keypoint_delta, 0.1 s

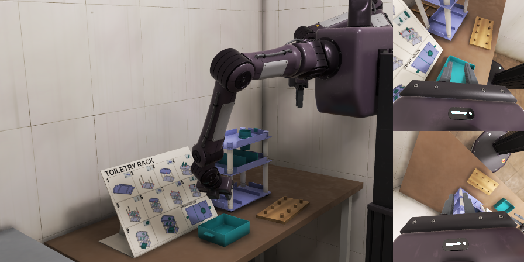R 426 286 1881, 0 100 0, -1 0 -100, 22. L 78 535 1474, 31 65 69, 92 -2 -40, 30. Base. Camera 685, -1 20 98, 100 3 0

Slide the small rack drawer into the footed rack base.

R500500500501500500501500500 L481537467527491483535491498 B500500500
